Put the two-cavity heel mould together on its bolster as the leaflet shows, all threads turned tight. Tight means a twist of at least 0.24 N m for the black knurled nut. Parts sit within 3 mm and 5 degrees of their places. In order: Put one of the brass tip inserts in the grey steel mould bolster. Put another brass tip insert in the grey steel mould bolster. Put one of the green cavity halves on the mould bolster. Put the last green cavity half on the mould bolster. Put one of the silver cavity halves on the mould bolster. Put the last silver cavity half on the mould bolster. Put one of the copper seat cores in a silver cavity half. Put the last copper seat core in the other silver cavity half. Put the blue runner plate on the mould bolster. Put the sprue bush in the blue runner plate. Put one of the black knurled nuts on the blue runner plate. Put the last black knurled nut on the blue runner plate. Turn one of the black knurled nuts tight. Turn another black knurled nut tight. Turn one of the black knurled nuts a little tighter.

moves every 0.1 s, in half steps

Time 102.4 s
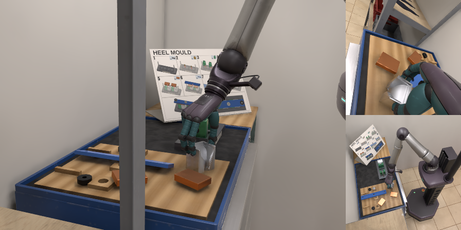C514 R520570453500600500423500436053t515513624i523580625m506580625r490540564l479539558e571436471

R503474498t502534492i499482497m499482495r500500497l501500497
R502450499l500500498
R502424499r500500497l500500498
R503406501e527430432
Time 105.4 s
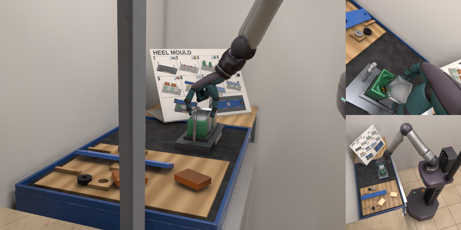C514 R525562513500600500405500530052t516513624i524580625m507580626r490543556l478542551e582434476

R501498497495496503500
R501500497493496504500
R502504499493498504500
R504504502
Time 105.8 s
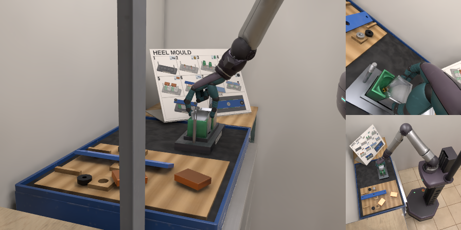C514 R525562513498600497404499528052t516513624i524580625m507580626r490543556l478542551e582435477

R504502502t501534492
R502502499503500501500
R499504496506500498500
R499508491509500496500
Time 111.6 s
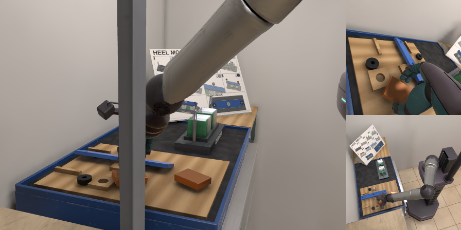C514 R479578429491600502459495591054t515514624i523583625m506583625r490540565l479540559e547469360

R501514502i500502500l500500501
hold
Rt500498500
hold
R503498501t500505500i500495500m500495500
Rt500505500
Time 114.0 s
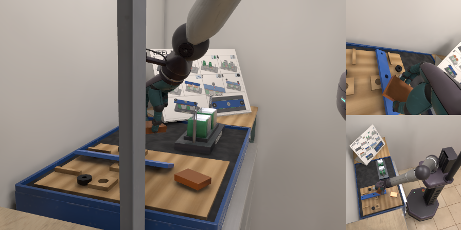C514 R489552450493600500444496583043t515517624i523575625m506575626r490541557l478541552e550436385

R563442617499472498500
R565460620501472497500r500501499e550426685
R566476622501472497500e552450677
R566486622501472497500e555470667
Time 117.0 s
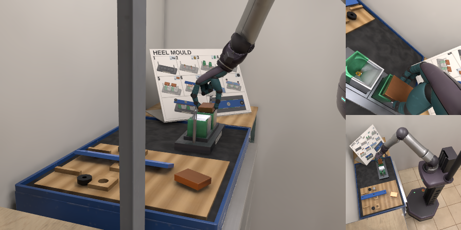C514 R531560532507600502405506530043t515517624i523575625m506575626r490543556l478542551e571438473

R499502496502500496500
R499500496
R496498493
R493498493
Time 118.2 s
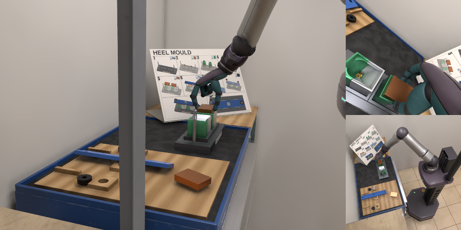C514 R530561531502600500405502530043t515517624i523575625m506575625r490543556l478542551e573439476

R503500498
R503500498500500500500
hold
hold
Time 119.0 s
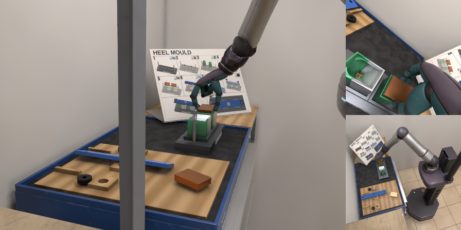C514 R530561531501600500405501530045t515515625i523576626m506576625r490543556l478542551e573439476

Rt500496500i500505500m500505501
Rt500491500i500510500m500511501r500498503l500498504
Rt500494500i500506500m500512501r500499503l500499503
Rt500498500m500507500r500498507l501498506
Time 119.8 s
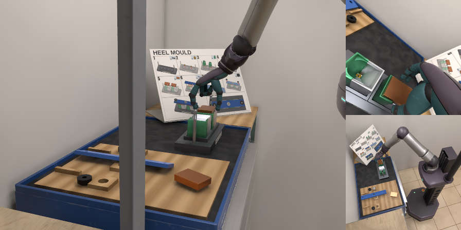C514 R530560532502600500405502530061t515509625i523584626m506585625r490541564l478540558e574438475

R502470496
R501478497r500499501
Rr500499501
R502496499
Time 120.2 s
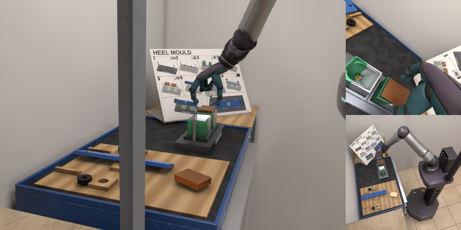C514 R530556531502600500405502530061t515509625i523584626m506585625r490541565l478539559e574436473

hold
hold
R500488481500494500500
R495476460500488500500
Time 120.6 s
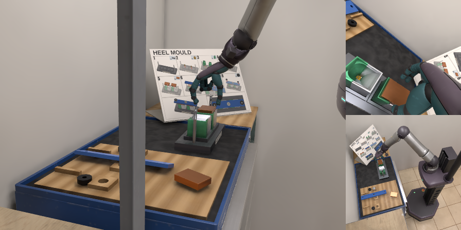C514 R530555530502600500404502528061t515509625i523584626m506585625r490540566l478539559e574436473

R488470424501478502500
R483470394501468502500
R482472371501460502500e515454457
R480474360501454502500e515456454
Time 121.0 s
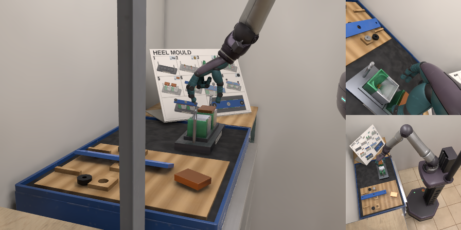C514 R527550512501600501400501509061t515509625i523584626m506585625r490540566l478539559e576429466

R478478354498454501500e511460455
R477484352498452501500e505468456
R477492352498452501500e501474461
R479496351499452503500
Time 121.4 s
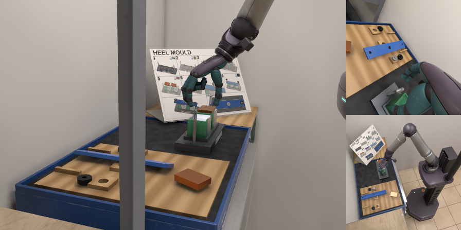C514 R523548486500600501402500481061t515509625i523584626m506585625r490540566l478539559e577422459

R479500351499454503500
R479502351498454501500
R478516354498454501500
R479530358498454501500
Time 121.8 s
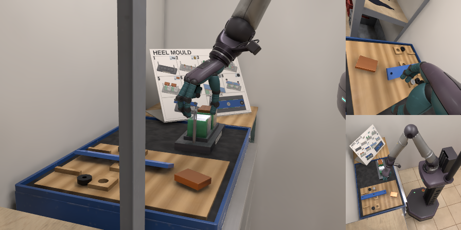C514 R519550461499600501411499454061t515509625i523584626m506585625r490540566l478539559e576420453

R479546363498456501500e459526508
R481556366498456501500
R482562375498460501500
R486564387499464503500
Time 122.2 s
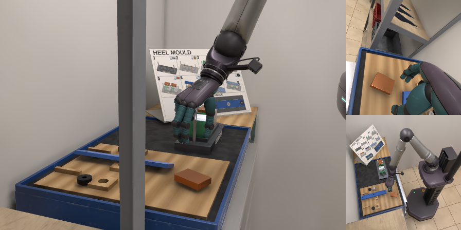C514 R516560438498600500426499433061t515509625i523584626m506585625r490540566l478539559e567425454

R490562420499476503500
R496558454498486501500
R500540481498494501500
hold
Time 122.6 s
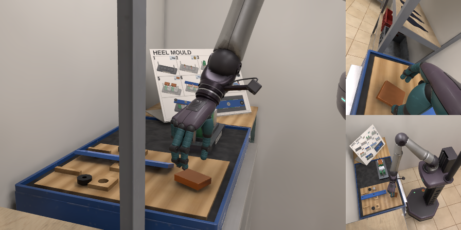C514 R515569429498600499432498426061t515509625i523584626m506585625r490540566l478539559e559434458

hold
hold
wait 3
R502500503
hold
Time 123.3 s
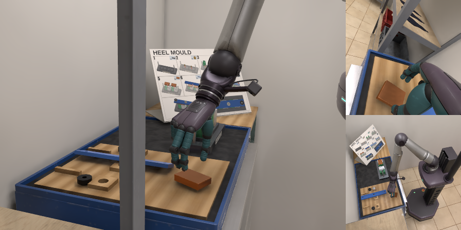C514 R515569429497600499432498426061t515509625i523584626m506585625r490540566l478539559e559435458

hold
R503498501
hold
hold
R503520501502500499500
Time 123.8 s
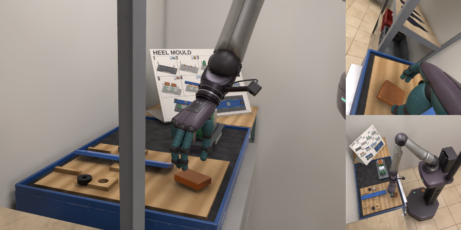C514 R515569430497600499432498426061t515509625i523584626m506585625r490540566l478539559e559435458

R503540501
R503552501
R502548499e481546529
R502532499e489532519
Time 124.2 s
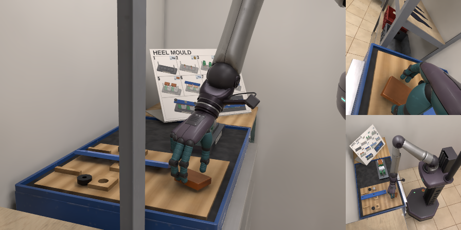C514 R515577430498600500432498426061t515509625i523584626m506585625r490540566l478539559e555441462

Re495516511
hold
hold
Rt500504500i500496500m500495500
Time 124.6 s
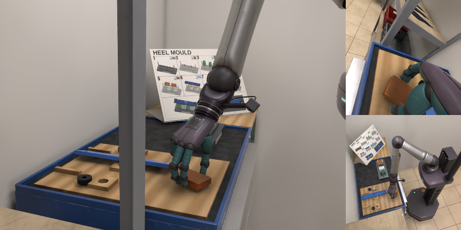C514 R515579430498600500432498426060t515509625i523584626m506584625r490540566l478539559e555443463

hold
Ri500495500m500495500
Rt500504500i500495500m500495500
Ri500495500m500495500
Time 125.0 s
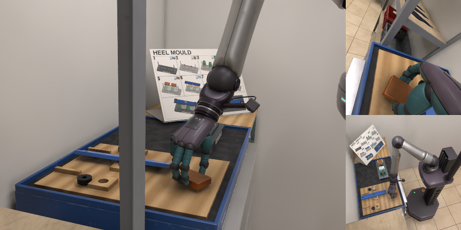C514 R515579430498600500432498426049t515514625i523578626m506578625r490540566l478539559e555443463

Rt500504500i500495500m500495500
Rt500504500i500499500m500500499
Rt500505499i500497499m500497499
Rt501518497i500491499m500491498r500500498l501500498
Rt502529493i499485497m499485496r500500497
R503496501t503532491i498483496m499483495l501500497
R503476501t503533491i498481496m499482495r500500497
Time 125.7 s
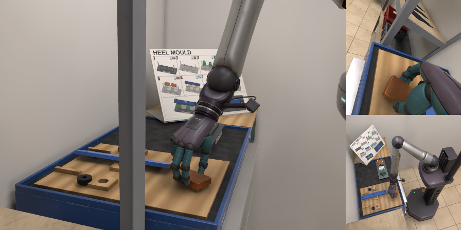C514 R515579430498600500432498426043t515517624i523575625m506576625r490540563l479539557e555443463

R503452501r500500497l500500498
R502426499500498500500i499482496r500500497l500500498
R503408498t503534490r500500497l500500498
R502400499
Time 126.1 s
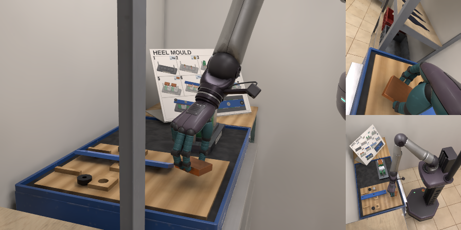C514 R515569430498600500433498426043t515517625i524574625m506574625r490540560l479539554e559434457

R502400499r500501497l500501498
R504402502
R506404508499504498500
R508420541499518498500r499501499l500501499e555452464
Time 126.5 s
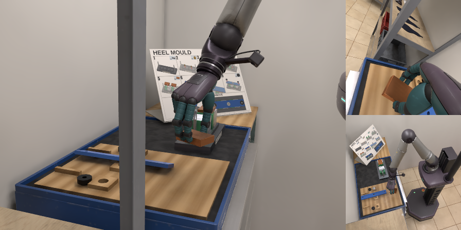C514 R515552430498600500432499426043t515517625i524575625m506575626r491541557l479540552e568421446

R510442577500532500500e552466488
R515468610500546500500e540484510
R518484625500552500500r500502499l500501499e529494519
R519494631500554500500e521502525
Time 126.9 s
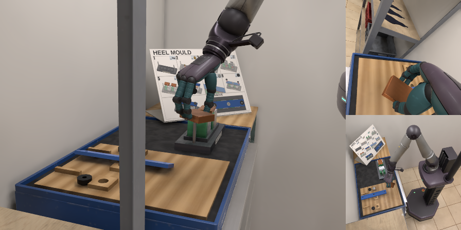C514 R516545446498600500417499444043t515517625i524575625m506575626r490542556l478541552e576416445

R520496633502556499500e517506525
R520498633502556499500
R520496633500556500500
R519496634500556500500
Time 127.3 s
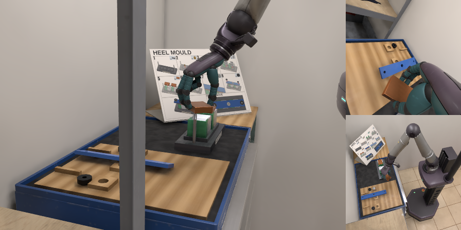C514 R519545467499600500404499471043t515517625i524575625m506575626r490543556l478542551e578417450

R519496634500556500500
R518498632500556500500
R519498631502554499500
R519502624502552499500
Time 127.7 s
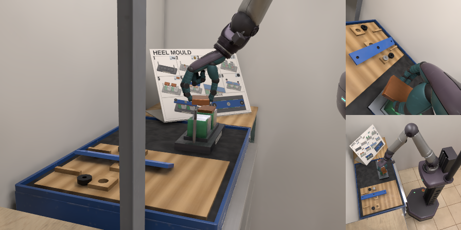C514 R521545490499600500400499505043t515517625i524575625m506575626r490543556l478542551e578420455

R517512609502546499500e493526536
R511536572500532500500
R507558536
R503566508
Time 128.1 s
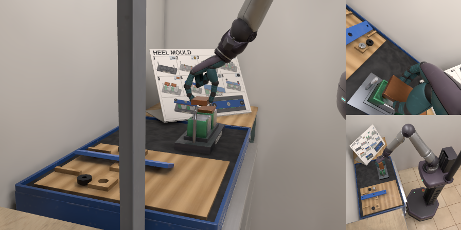C514 R524549508500600500404500530043t515517625i524575625m506575626r490543556l478542551e576425462

R501560497
R502538496
hold
hold
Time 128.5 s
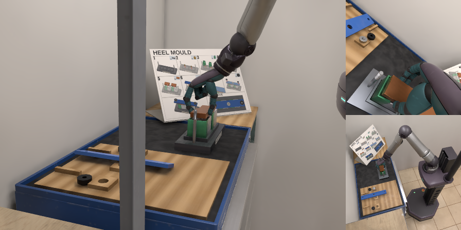C514 R523559508500600500405500530043t515517625i524575625m506575626r490543556l478542551e574430467

hold
R501496497
hold
hold
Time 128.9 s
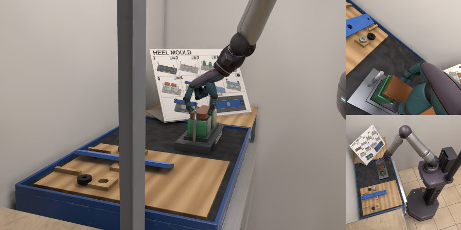C514 R523559508500600500405500530043t515517625i524575625m506575626r490543556l478542551e574431467

R501496497
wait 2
R499496496506500494500
R499498496510498486500
R499500496510498486500
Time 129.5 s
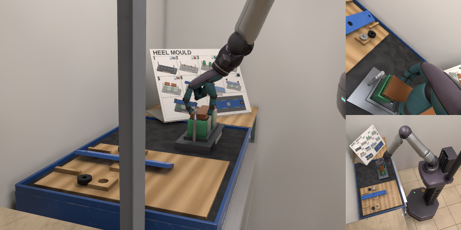C514 R523559508504600503405503530043t515517625i524575625m506575626r490543556l478542551e573430466

R501504497
R499504498502500496500
R498502497
R494498494
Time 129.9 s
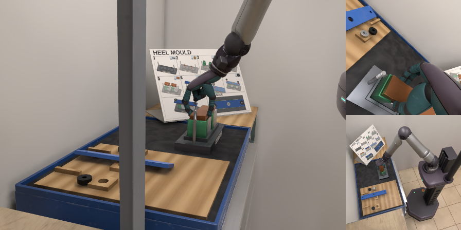C514 R523560508507600505405505530043t515517625i524575625m506575626r490543556l478542551e571430465

R496498493
R497498495499500503500
R501498497499500506500
R503500498497500509500
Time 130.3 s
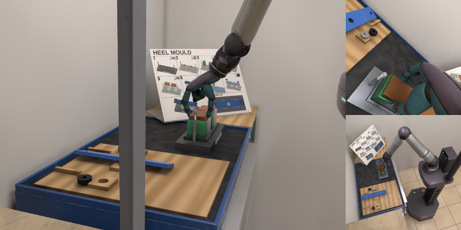C514 R522561508506600504405504530043t515516625i524574625m506574626r490543556l478542551e571431466

R504500499497500509500
R504500499497500509500
R504498499498500508500
R504498499
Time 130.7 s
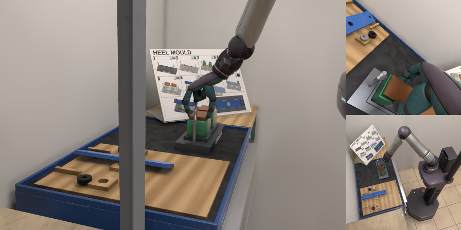C514 R523561508500600503404499529043t515517625i524574625m506574625r490543556l478542551e572432467

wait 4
R503498498
hold
R505498497
hold
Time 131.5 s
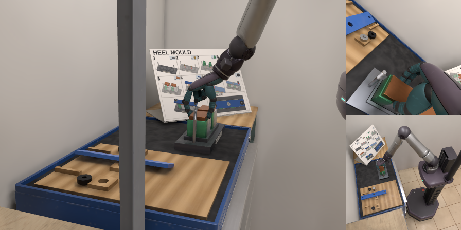C514 R523561508499600503404499529043t515517625i524574625m506575625r490543556l478542551e572432468

hold
hold
R503502498t501526494i498487497m500487496
Rt500509499i499495499m500496499
Rt500499500i500501500m500501500
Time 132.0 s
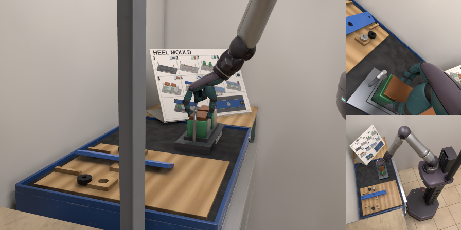C514 R523561508499600503404498529044t515516625i523575625m506575625r490543556l478542551e572432468

Rt500497500i501503500m500503500
Rt500495500i500505500m500505501
Rt500491499i500510499m500511500r500498504l501498502
Rt500494500i500507500m500512501r500499503l500499503
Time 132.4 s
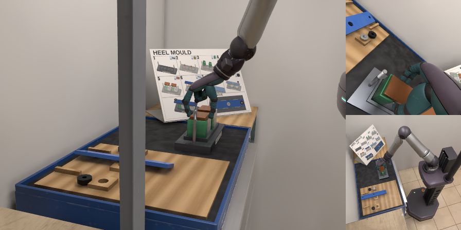C514 R523562508499600503404499530055t515510625i523581625m506581625r490543557l478542551e572432468

Rt500498500i500503500m500506500r500498507l501498505
R500496500m500499500r500499504l500499503
R502486499t500502500r500500504l501498503
R502476499r500500502l501499503
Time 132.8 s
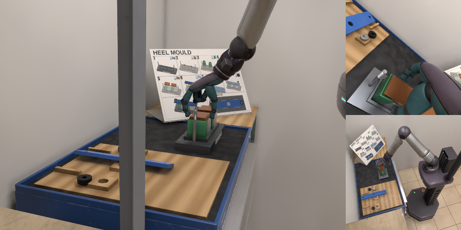C514 R523561508500600503404499529061t515508625i524585625m506585626r490541563l478539556e572432468

R502470499r500500502
R502470499r500500502
R502478499r500500502l500500501
Rr500499501
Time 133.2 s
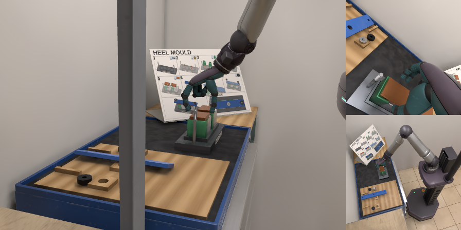C514 R523557508500600503404499529060t515509624i524584625m506585626r490541565l479539559e574429466

hold
hold
R492486488499492503500t500499500i500501500m500501500
R478476478498480504500
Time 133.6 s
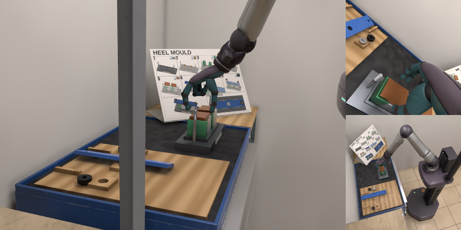C514 R523556508499600503404499529061t515509624i524585625m506585626r490540566l479539559e575428465

R457468461498462508500
R439468447499448510500
R424470435500436514500
R418474430498430516500
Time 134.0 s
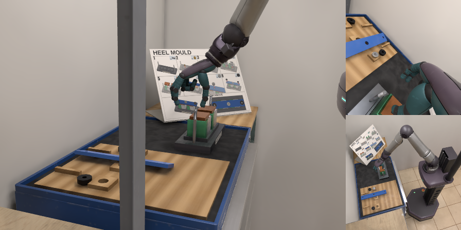C514 R513550499493600501400493501062t515509624i524585625m506586625r490540566l479539559e573428463

R414482427498426516500
R415490429495426515500
R415494429493428514500e457548519
R416500431492428513500e451558520
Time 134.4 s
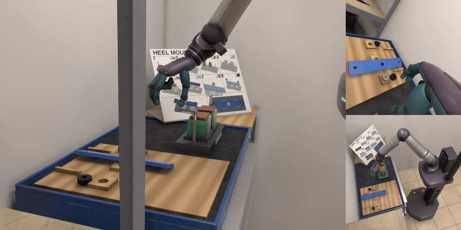C514 R497548487485599494411484458062t515508624i524585625m506586625r490540566l479539559e567433465

R415508429492428513500
R414522432491428511500
R412542431488428510500
R413562433487430509500
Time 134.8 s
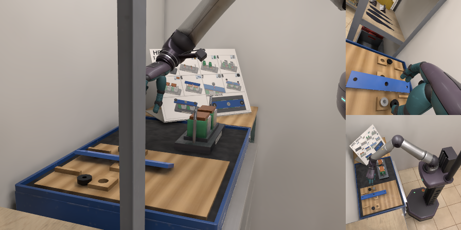C514 R484550476484597483434477429062t515508624i524585625m506586625r490540566l479539559e555448468

R422574436487436506500
R433578446488444508500
R456572462492462506500
R476562478496478505500
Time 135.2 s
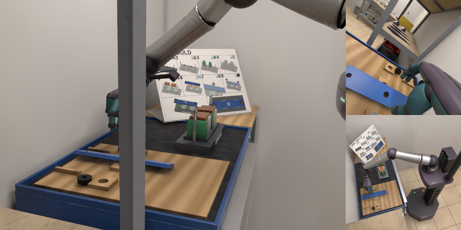C514 R469565464490595469468468411062t515508624i524585625m506586625r490540566l479539559e542475467

R492540491
hold
R502504499
hold
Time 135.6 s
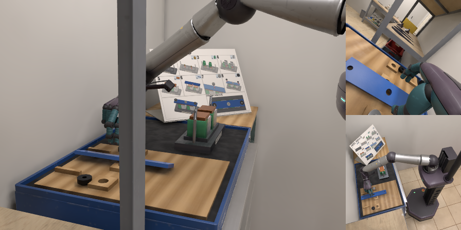C514 R468570463490594469472467410062t515508624i524585625m506586625r490540566l479539559e540482466

hold
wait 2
R503496501
hold
hold
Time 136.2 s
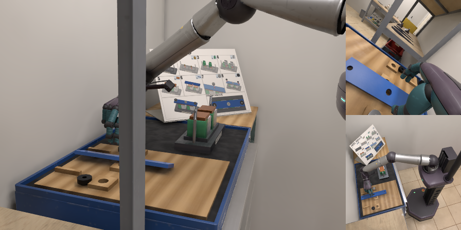C514 R468570463490594469472467410062t515508624i524585625m506586625r490540566l479539559e540481467

hold
R498518494
R497536488
R496550483e496548501
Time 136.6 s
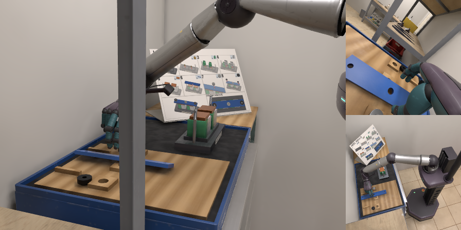C514 R468573462490594469472467410062t515508624i524585625m506586625r490540566l479539559e540484466

R496546483500500500500
R500530488
R501514494
hold
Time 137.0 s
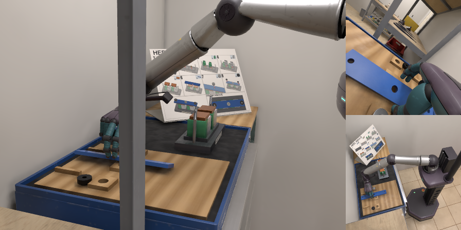C514 R467578460490595469472467410062t515509624i524585625m506586625r490540566l479539559e539489466

hold
Rt500505500i500495500m500495500
hold
Rt500505500i500495500m500495500
Rt500505500i500495500m500495500
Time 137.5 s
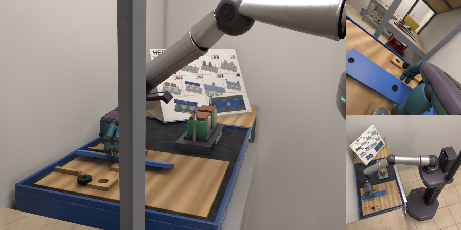C514 R467578460490595470472468410056t515510624i524581625m506581626r490540566l479539559e539489466

Rt500505500i500495500m500495500
Rt500505500i500495500m500495500
Rt500499500i500501500m500495500
Rt500508500i500497500m500497499l500501500
Rt501518498i499493499m500493498r500500497l500501498
